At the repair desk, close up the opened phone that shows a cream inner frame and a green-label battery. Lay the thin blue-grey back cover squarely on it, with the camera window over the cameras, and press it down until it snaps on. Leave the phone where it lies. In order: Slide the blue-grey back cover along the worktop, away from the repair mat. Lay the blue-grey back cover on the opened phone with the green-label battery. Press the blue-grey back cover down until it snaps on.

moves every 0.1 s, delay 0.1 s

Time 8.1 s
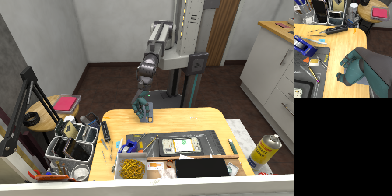C540 R493653401543574449420558517025t515527622i521567623m504568623r487569620l473569608e501601450

R483500533504479477500
R483500532504479478500
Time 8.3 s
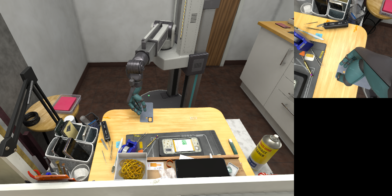C540 R490653408561567458429570508025t515527622i521567623m504568623r487568619l473570608e488601454

R483501532504479478500
R483502532504478477500
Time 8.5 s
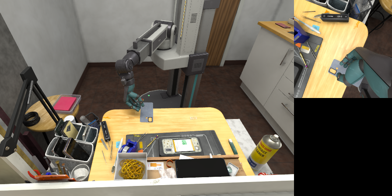C540 R487652415577557471440580500025t515527622i521567623m504568623r487568619l473570608e477602457

R484504532505479478500
R486509532504482481500
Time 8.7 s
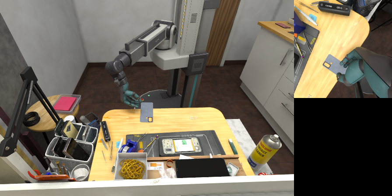C540 R485652422588544485455589494025t515527622i521567623m504568623r487568619l473570608e465605458

R489514531503486485500
R493516524502491491500
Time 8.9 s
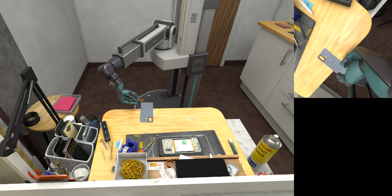C540 R482653429595531498468595492025t515527622i521567623m504568623r487568619l473570608e457610458

R497514515
R498508507
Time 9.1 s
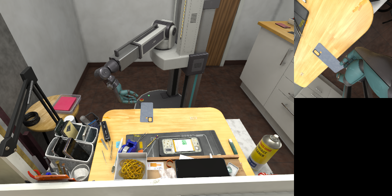C540 R481656435597524505476597491025t515527622i521567623m504568623r487568619l473570608e453615460

R499503503
hold
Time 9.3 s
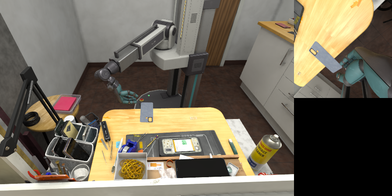C540 R481658437597524506477597491025t515527622i521567623m504568623r487568619l473570608e452617461

hold
R500507500500501500500
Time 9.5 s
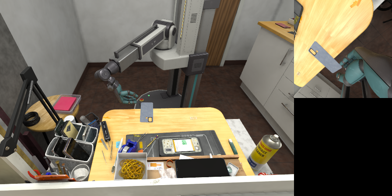C540 R481659437597524506477597491025t515527622i521567623m504568623r487568619l473570608e452617461

R502514501500502500500
R506520501500502500500
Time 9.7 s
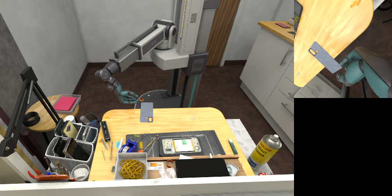C540 R481660437597524506477597491025t515527622i521567623m504568623r487568619l473570608e452618461

R510522501500503500500
R516515501
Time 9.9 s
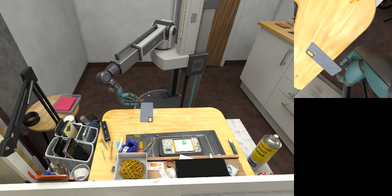C540 R482664437597524504477597492025t515527622i521567623m504568623r487568619l473570608e454622462

R519505501
R519500501
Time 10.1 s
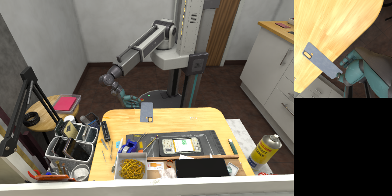C540 R485668437597524502477597492025t515527622i521567623m504568623r487568619l473570608e457625463

R516499501
R509499501
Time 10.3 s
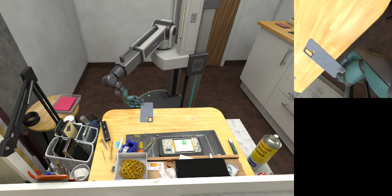C540 R490668437597524502476597492025t515527622i521567623m504568623r487568619l473570608e461625463

hold
hold
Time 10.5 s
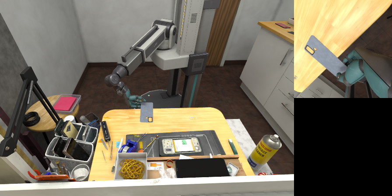C540 R492668437597524502476597492025t515527622i521567623m504568623r487568619l473570608e463625463

hold
Rt499505500i500498500m500498500r500498500l498500500
Rt499508499
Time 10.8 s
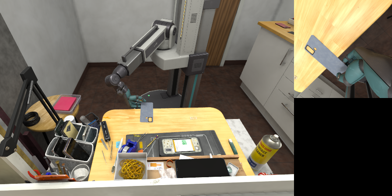C540 R492668437597524502476597492025t515527622i521567623m504568623r487568619l473570608e463625463

Rt500508499
Rt501508499i500498500m500498501r500498500
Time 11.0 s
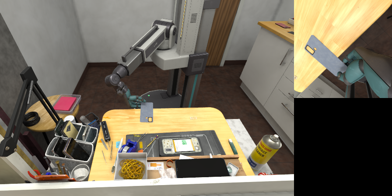C540 R492668437597524502476597492019t514532622i521566623m504567623r487566619l471570608e463625463

Rt501507499
Rt501507499i500498500r500498500
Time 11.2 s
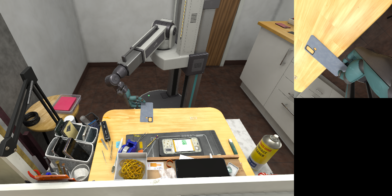C540 R492668437597524502476597492014t515537621i521565623m504566623r487565619l471570608e463625463

Rt501507498i500497499m500498500r500498500
Rt501507498m500498500
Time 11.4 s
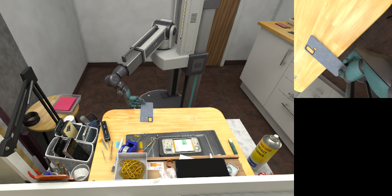C540 R492668437597524502476597492009t515541620i521564623m504565624r487564619l471570608e463625463

Rt502507498i500498500
Rt501506499i500498500m500498500
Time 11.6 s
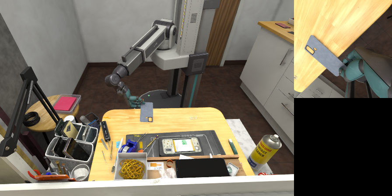C540 R492668437597524502476597492003t516545619i521562622m504564623r487563619l471570608e463625463

Rt501504499m500498500
Rt501504499m500497500
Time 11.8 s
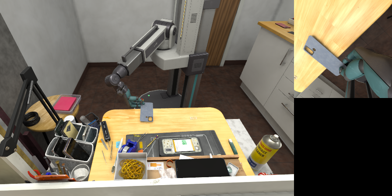C540 R492668437597524502476597492000t517547619i521562623m504563624r487563619l471570608e463625463

R500499500t501505498i500497500
R500493500m500497499
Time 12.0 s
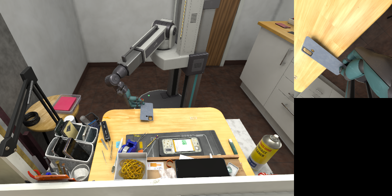C540 R492668437597524502476597492000t517548619i521561623m504561624r487563619l471570608e463625463

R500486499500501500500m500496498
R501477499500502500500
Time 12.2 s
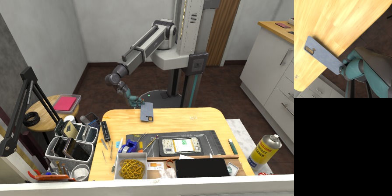C540 R492666437597524502476597492000t517548619i522561623m504561624r487563619l471570608e463624463

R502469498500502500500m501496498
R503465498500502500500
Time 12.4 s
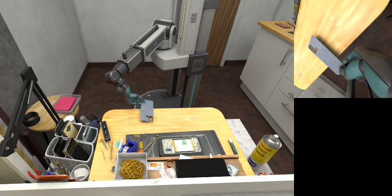C540 R493661436597524500476597493000t517548619i522561623m504559623r487563619l471570608e463620463

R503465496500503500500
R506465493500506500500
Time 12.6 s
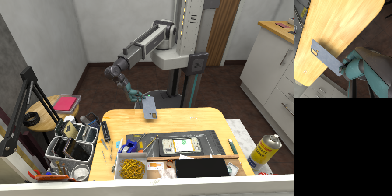C540 R494653436597525499475597493000t517548619i522561623m505558622r487563619l471570608e465614464

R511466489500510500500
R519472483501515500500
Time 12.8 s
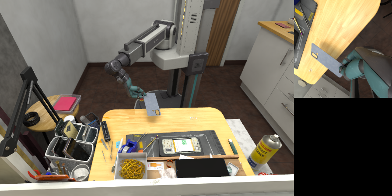C540 R496646433596526494474596495000t517548619i522561623m505558622r487563619l471570608e466608464

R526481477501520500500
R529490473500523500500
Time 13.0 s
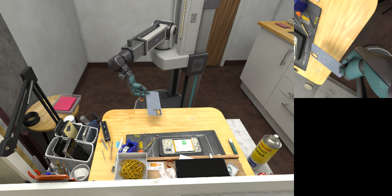C540 R500641429595526482473596499000t517548619i522561623m505558622r487563619l471570608e471602464

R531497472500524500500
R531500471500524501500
